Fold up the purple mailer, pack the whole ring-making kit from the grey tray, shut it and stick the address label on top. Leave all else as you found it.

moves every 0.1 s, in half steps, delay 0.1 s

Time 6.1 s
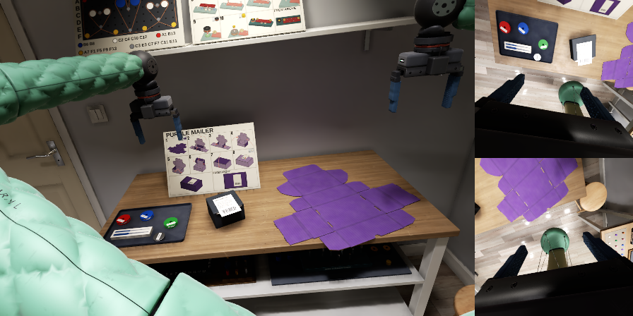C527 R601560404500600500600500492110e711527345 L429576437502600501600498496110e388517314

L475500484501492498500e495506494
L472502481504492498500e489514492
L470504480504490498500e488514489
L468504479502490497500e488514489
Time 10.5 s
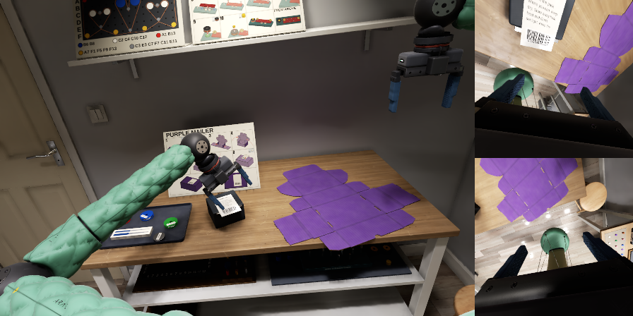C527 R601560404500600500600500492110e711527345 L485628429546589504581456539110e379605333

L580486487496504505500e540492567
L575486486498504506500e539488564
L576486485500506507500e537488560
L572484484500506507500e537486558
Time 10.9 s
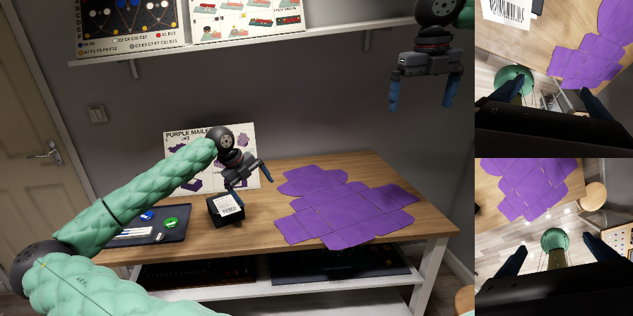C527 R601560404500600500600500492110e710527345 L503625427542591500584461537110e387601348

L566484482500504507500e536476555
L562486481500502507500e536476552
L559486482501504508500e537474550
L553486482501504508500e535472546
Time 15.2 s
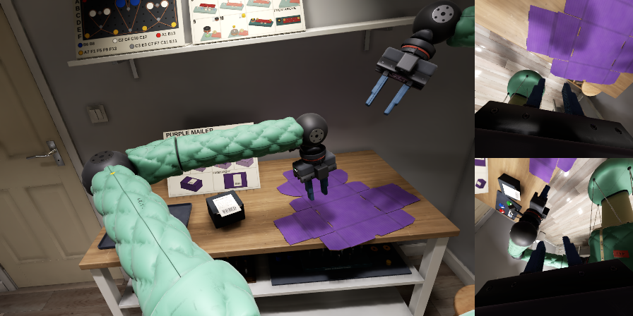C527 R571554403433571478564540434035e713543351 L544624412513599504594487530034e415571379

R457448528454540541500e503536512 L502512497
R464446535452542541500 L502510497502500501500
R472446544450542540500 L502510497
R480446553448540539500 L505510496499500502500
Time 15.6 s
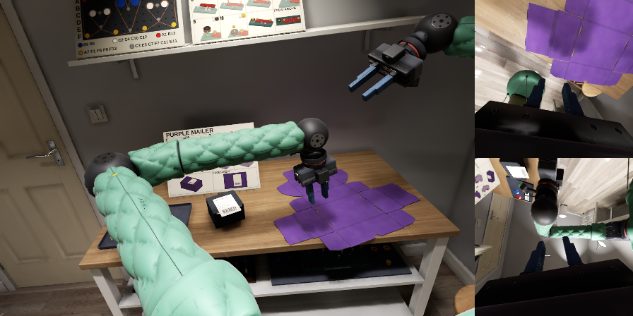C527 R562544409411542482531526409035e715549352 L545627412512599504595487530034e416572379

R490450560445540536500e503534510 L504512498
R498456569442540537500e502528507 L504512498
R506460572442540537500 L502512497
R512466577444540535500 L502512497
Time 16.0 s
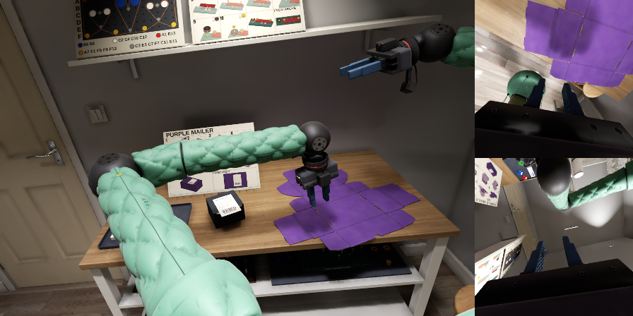C527 R560535423401514498501491400035e716553352 L545630412512599503595488530034e417574380

R522474584441540536500 L502512497
R530484587439538534500 L502512497
R537496590439538534500 L502512497
R543504590439538534500 L502510497500500503500e513504510
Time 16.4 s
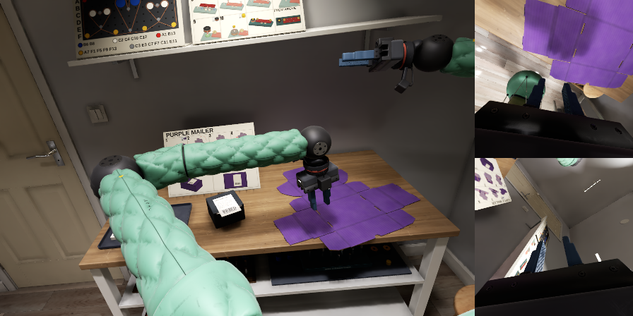C527 R565531441403494524482447417035e717556352 L546633412512599503595488530034e417575381

R548516589438538533500 L502510497e513504510
R554526588438538533500 L504510498e511506508
R557538580438536533500 L502512497
R561550578438536533500 L502510497
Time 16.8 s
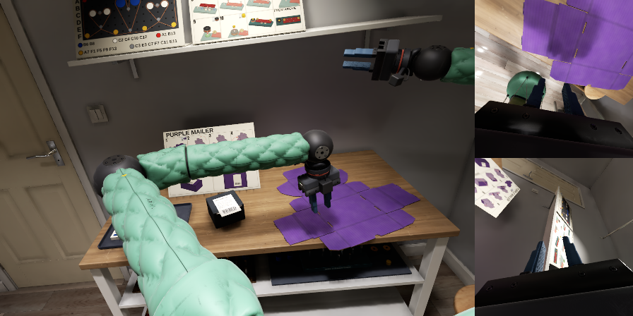C527 R576536460416490553482413454035e719555350 L547636412510599503595489530034e418575382

R563558572439538532500 L502510497
R565570566436538532500 L502512497
R567582558436538532500 L502512497
R567588548438538529500e489476504 L502512497
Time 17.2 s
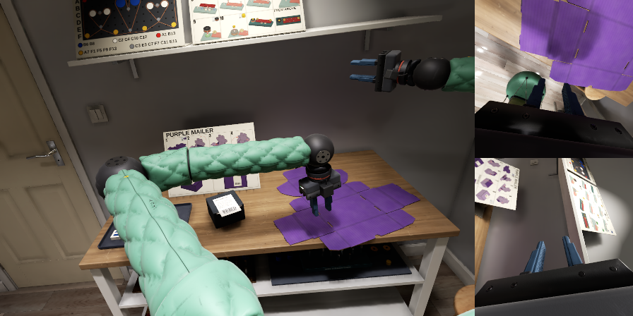C527 R589549475433502575499400501035e719550348 L547639411510599503595489530034e419577382

R568596539437538528500e485472506 L504512498
R567602528437538528500e486472505 L504512498499500502500
R565608514437540528500 L502512497
R563610502436540525500 L501510498
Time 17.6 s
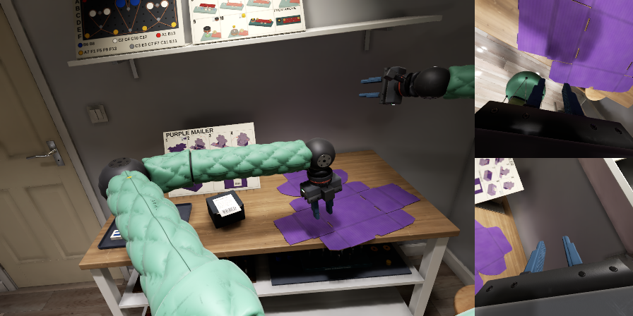C527 R601568483450523584521410537035e719547347 L548641411510599503595490530034e420578383

R560614490436540522500e482478511 L501510498
R554610481439540522500e486490512 L502512497
R551608468440540520500e486498515 L502512497
R550610457437540518500 L502512497
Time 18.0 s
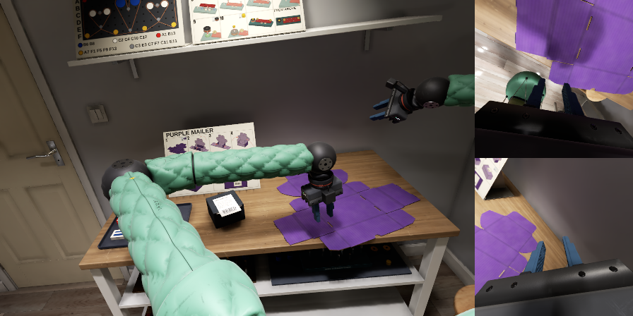C527 R616595481469556576554444563035e718543346 L549645411510599503595490530034e421580384

R544602445439538514500 L502512497
R541600436438538513500e492518517 L502512497
R537592428439538512500e491516518 L501512498500500503500
R534586418438538509500e491516518 L501512498
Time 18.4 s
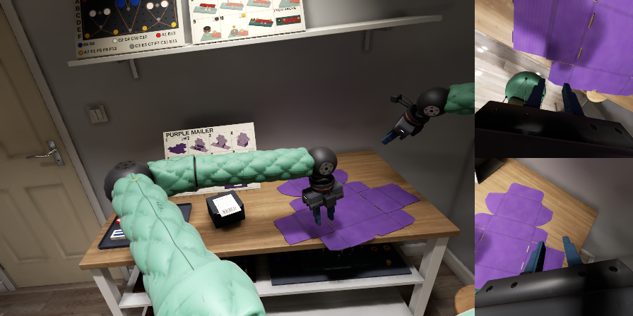C527 R626617470480583552576480562035e718545347 L549648411509600503595490530034e422581384

R530574413439536504500e491518518 L502510497
R528566406438534503500e491520518 L502510497
R525554404439532502500e491520518 L501510498
R520550403443528500500e491520518 L501512498
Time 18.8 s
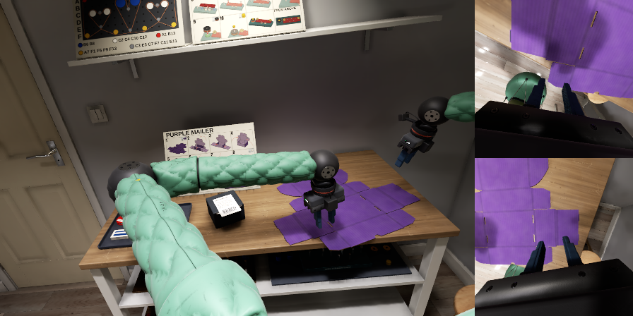C527 R632633452485598516590507542035e719547347 L550650411508600503595491530034e423582385

R500558427464518495500e486522525 L502512497
R480572453486506492500e478520533 L502512497
R470580467499500492500e475522536 L501512498
R470576473502500494500e476524535 L501514498
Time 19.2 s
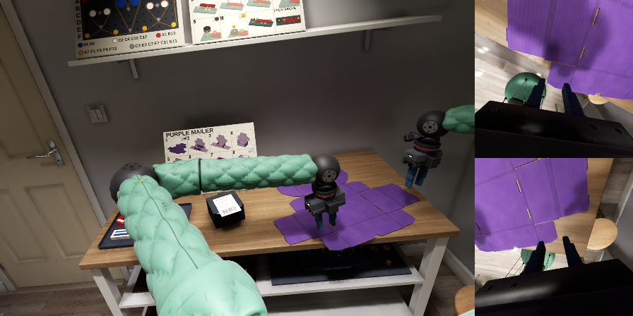C527 R632647438489599497595511530035e717550351 L551654411508600503595491530034e423584385

R480556483502500497500e484528528 L500516497
R492534491e489526522 L498520496499500502500
R498512496e491516516 L500512497
hold
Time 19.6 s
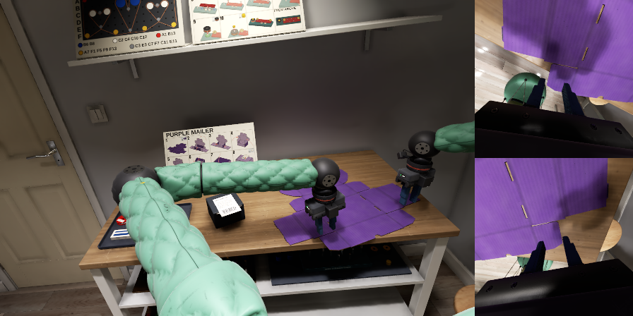C527 R628658435491600497595509530035e715553353 L551658411508600502595492530034e424585386

hold
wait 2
L498498499
R500494497 L496498499
hold
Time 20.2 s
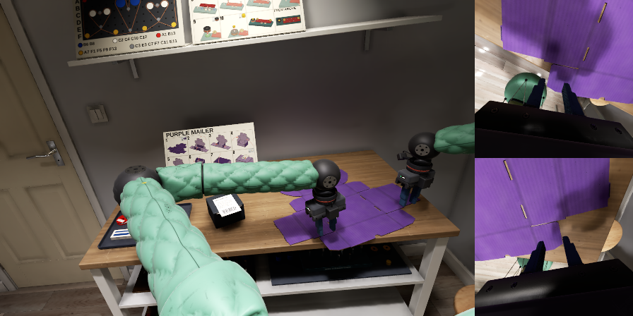C527 R628658435491600498595509530035e715553353 L551658411508600502595492530034e424586386

hold
hold
R500518497 L502516501
R500538497 L502536504501500498500
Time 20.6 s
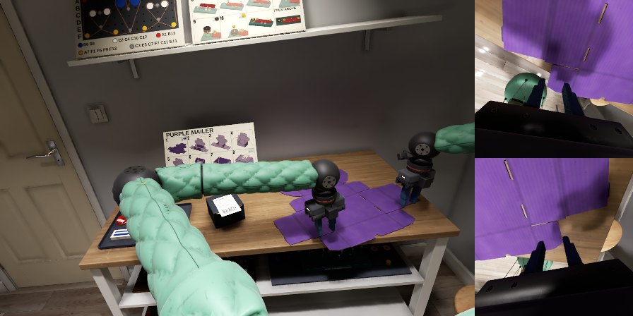C527 R628658435491600498595509530035e716554353 L551658411508600502595492530034e424586386

R502548497 L502548504
R502544497e493542520 L502546504e510528507
R501534496e495546516 L502534501e511518506
R496520495e494540515 L501520498
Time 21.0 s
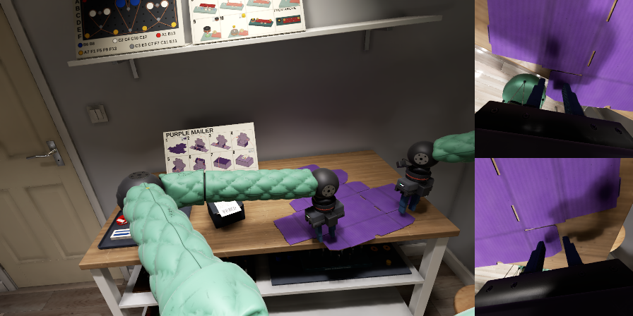C527 R629668435491600497595509530035e716560355 L551668412508600502595491530034e425591386

R492506494501500498500e492526514 L506506499
R488500493 L510502500
R485500494 L513502502
R486500495 L513502502
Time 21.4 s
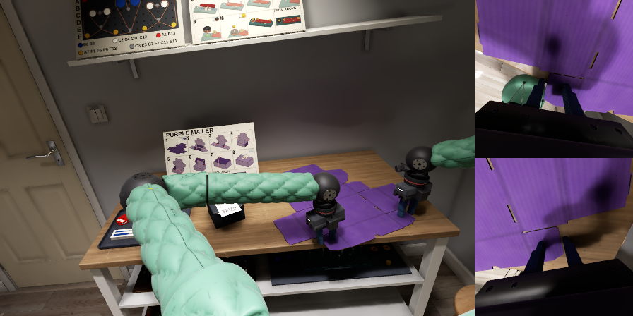C527 R628669434492600498595508530036e716562355 L552669412508600503595492530035e426591387

R490500497 L510500503
R492498497
R492494497 L509494502
R491488496 L507490500
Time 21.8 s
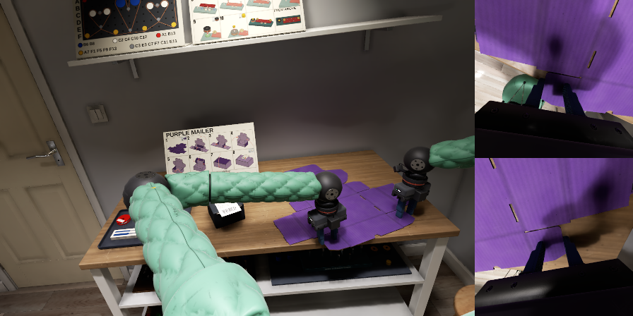C527 R627669434493600498595507530037e715562356 L553669413507600502595493530036e428591388

R489482494 L508482499
R488478493 L508478499
R488474493497500508500 L510474500503500492500
R485472494496500512500 L512470501504500488500
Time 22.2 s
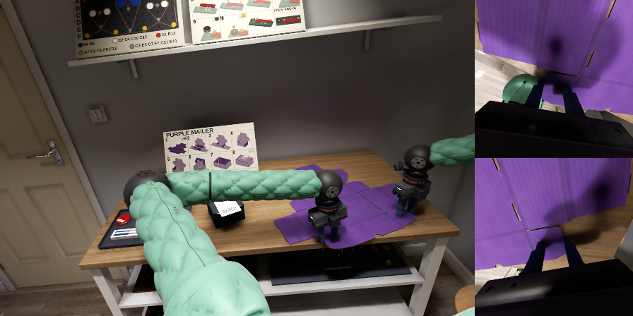C527 R627667434493600498595507530037e716561355 L554667413507600502595493530036e427590388

R480470493495500516500 L516468502506500482500
R476468492493498520500e503512500 L519468504506500479500
R473468490493498522500 L522468504507500478500e487506490
R470470490493500522500 L526470505507500478500e490508493
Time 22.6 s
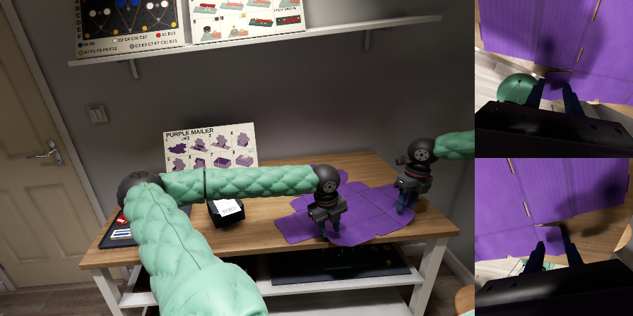C527 R625661434485599495594516530037e718561353 L555661414515599505594484530036e424590386

R467472488493500522500 L532472507507500478500e494514495
R464478488493500522500 L534476508507500478500e495518496
R460480487492500524500 L538480509506500475500e495518496
R458486486492500524500 L538486509506500475500e500526497
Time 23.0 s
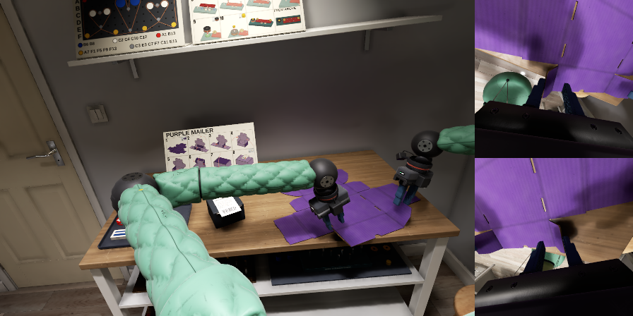C527 R620654432472596491591529529036e720563351 L560654415528596509591470529035e422590385

R456492485494500525500 L540492510508500476500e503528500
R455498484493500522500 L542498511507500478500
R455506484493498522500 L544506511507500478500
R455512484493500522500 L543514510506500479500
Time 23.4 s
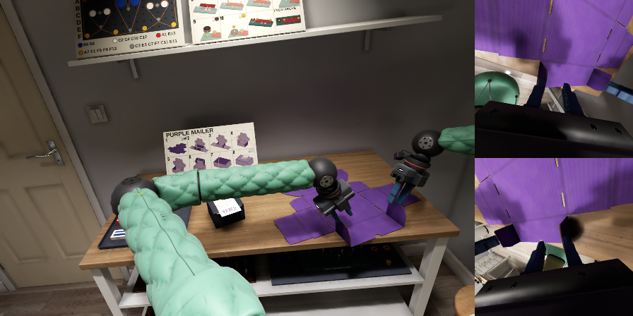C527 R611651429456589486585546527035e721569350 L569651418544589514584454527034e422594384

R461524486493500522500 L538524509507500478500
R464526488493500522500 L534526508508500476500
R471526488494500521500 L524526505508500479500
R480526490496500519500e496550509 L514526501507500480500
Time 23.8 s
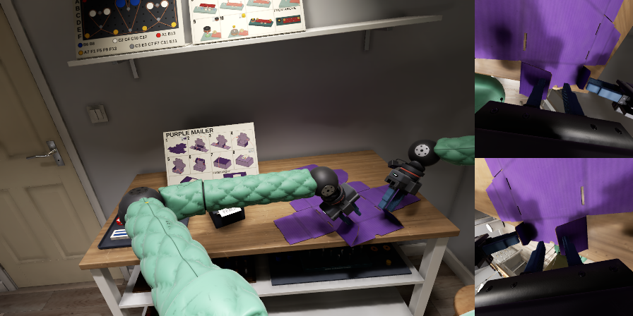C527 R603656427443580482576560524035e722579351 L577656421557580518576440524034e423604383

R488528493495500516500e493542510 L508528499505500484500
R494526495496500512500 L503528500504500488500
R497520498 L502522501
R497512498 L502512501
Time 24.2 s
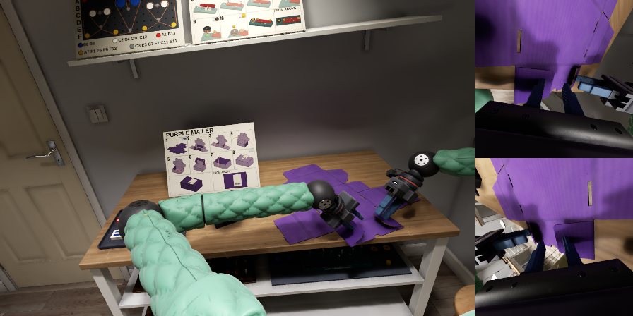C527 R601662426435573479570568522035e722585351 L579662421565573521570432522034e421611381

R497506498 L501504498
R497504498 L500504497
R495504496500504500500 L497504498500504500500
R492504494500510500500 L493502500498510499500
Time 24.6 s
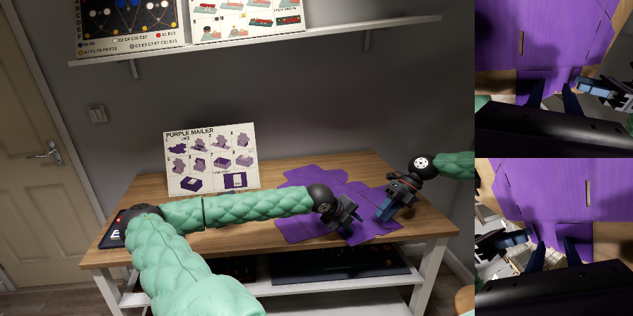C527 R601663426435573479570568522035e722585351 L579663421565573521570432522034e421611381

R487504490500516500500 L489502502500516500500e500486503
R484504485498520499500 L484502505500518500500e496480502
R482504484497520500500 L484504508500520500500e499490502
R480504483497522500500 L483504510500522500500e502498501
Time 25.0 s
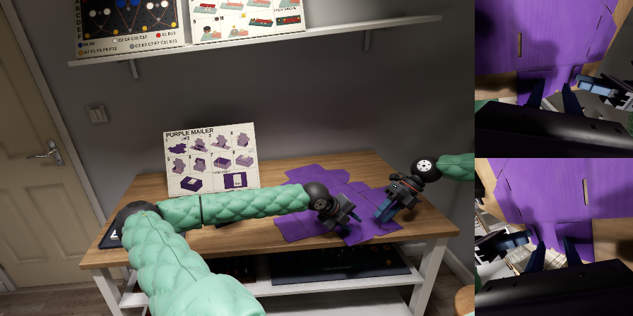C527 R599663425433574488572568514035e724584348 L577663422567573513571431514034e419607380

R482504484499522502500 L484504508502522501500e502500501
R482504484499520502500 L484502508502520501500
R480504483497522500500 L485504506502522501500
R480504483498520499500 L485504506503520500500
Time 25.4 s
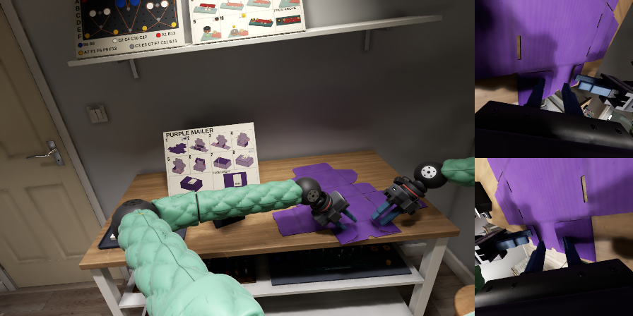C527 R597663423432573497573568505035e725581347 L574663423568573503573432504034e419606380

R482506484497516500500 L488502506501518498500
R484504488497512500500 L491502506500512500500
R490504493497508500500 L496502502502506501500
R495498494 L498498499
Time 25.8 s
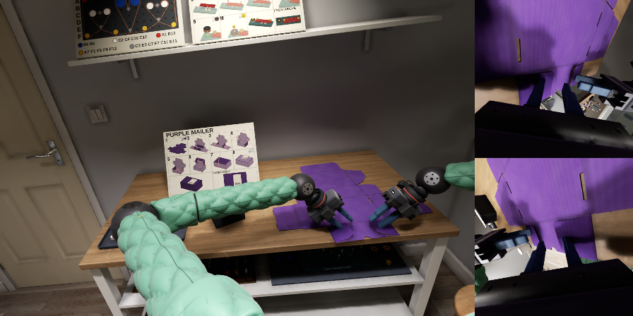C527 R594663421432573506573568495035e726577346 L572663424568573494573432495034e419608379

R505470494498500496500e494480505 L489470494502502504500
R516436492498500489500e497452498 L477436490502500511500e492454504
R534410495497500478500e498426493 L462410491503500522500e496426509
R549408502497500468500e490414497 L450406503503500532500e505414514
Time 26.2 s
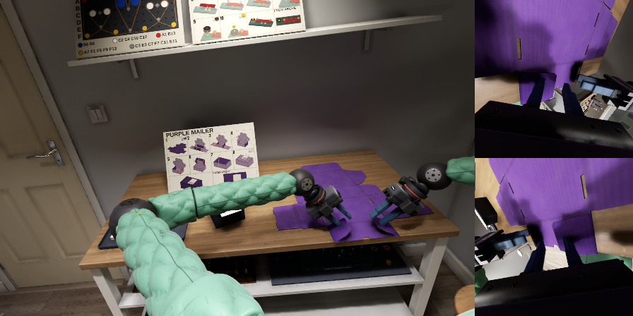C527 R596658421435576505575565494035e726572345 L570658424565575494575434494034e417603379

R560438537497500460500e469426522 L448436543504500538500e524428525
R566472579496500459500e450446547 L448470589503500540500e547446538
R563502610496500462500e434466568 L456500619502500537500e563464542
R558516616497500468500e430482573 L461516626502500534500e569476544
